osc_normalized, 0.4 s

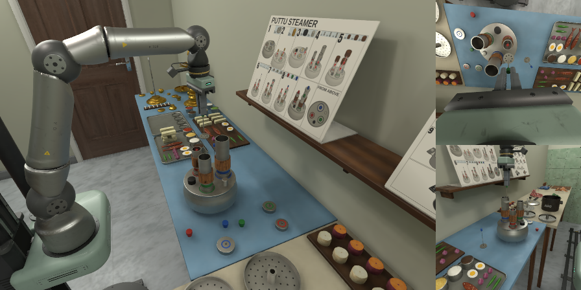R 533 71 1193, 0 0 -100, -17 99 0, 8. Base. Camera 320 -647 1510, 30 80 -52, 93 -37 -4

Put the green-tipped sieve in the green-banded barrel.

[-0.181, -0.512, 0.036, 0.000, 0.000, 0.000, 1.00, 0.000, 0.000, 0.000]
